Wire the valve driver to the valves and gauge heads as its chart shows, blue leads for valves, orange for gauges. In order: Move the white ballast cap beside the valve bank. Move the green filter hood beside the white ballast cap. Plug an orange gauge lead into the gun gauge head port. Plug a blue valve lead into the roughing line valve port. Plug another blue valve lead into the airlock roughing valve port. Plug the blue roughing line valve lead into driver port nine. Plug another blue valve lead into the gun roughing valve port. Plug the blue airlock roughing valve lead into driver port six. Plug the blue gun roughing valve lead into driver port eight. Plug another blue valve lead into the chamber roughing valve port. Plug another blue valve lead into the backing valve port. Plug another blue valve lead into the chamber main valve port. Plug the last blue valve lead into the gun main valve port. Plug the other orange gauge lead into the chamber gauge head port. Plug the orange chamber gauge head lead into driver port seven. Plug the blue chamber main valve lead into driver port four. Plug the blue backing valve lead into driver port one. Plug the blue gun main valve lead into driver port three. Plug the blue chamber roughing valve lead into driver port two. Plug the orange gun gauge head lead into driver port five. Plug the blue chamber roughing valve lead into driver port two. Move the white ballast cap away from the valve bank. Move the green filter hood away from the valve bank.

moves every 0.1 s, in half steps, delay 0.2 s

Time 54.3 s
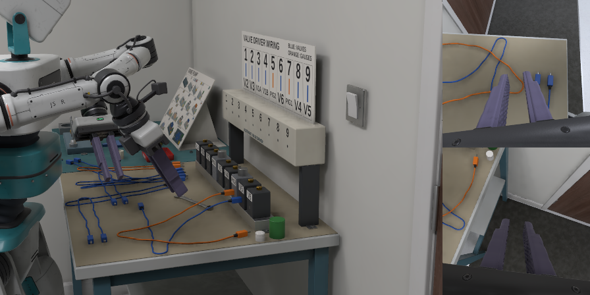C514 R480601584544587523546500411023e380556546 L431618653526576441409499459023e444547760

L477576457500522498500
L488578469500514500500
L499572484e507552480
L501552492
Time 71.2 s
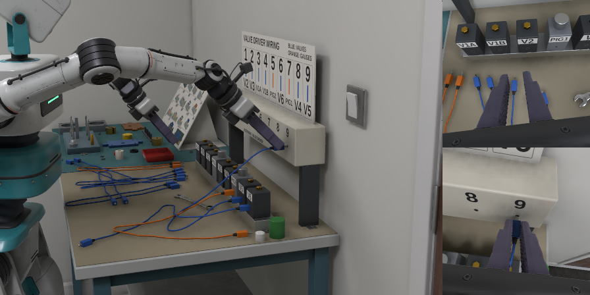C514 R541598669567572519527500404013e438535609 L465616762557579523537500407023e396561815

R514500505
R516500505
R518500505
R520500507
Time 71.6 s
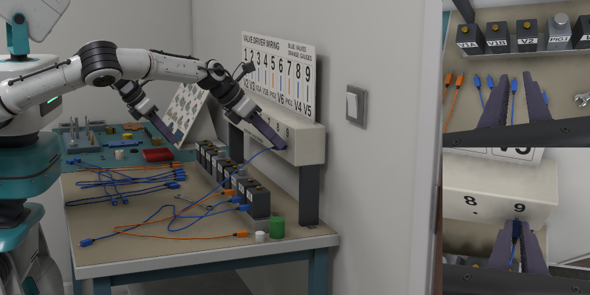C514 R542598669567572519527500404013e439537611 L465616762557579523537500407023e396561815

R522500507
hold
hold
R506500502 L503516490500496500500
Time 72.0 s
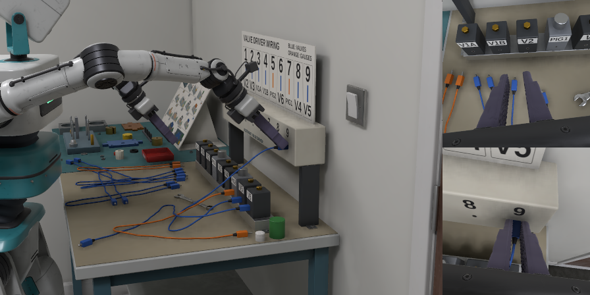C514 R543598669566573519527500404013e439538612 L464616762557579523537500407023e396561815

R498500500502500496510 L502530476500492500500
R498500498 L499542460502490498500
R494498498e496490496 L495548450502488496500
R480490493e489476487 L495554448502486496500
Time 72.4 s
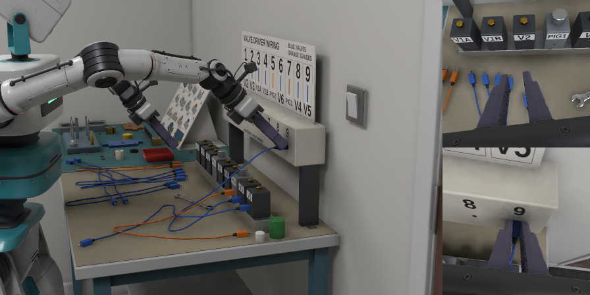C514 R543598669567572519527500404013e439537611 L465622757557578526542500409023e406562811

R457480485e480462467 L497558454502486498500
R441474464498498504500e468456446 L504556468
R434476446498496506500e461460430 L509550485500496500500
R437482430497494510500e461476420 L508536495
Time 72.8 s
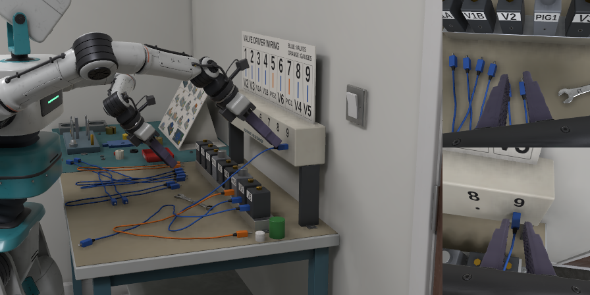C514 R534594665567572519528500404023e434529604 L464635747556577532550500413023e422569799

R445492419495492512500e463492418 L506522502
R448498415497492512500e461500420
R450502415497492512500e457506423
R450504413497492510500e455512427
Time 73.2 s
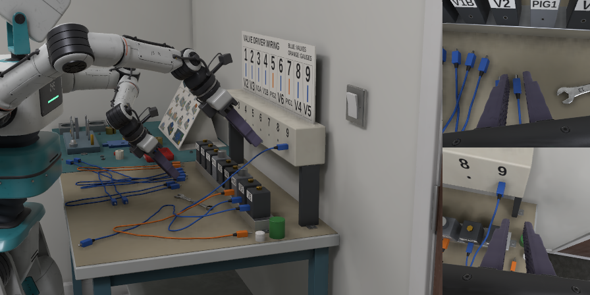C514 R520592646560577521533500406023e425526586 L466640747555577533551500414023e423571798

R448508413497494508500
R448512415497494508500
R448510415496494506500e449540429
R448510415496494506500
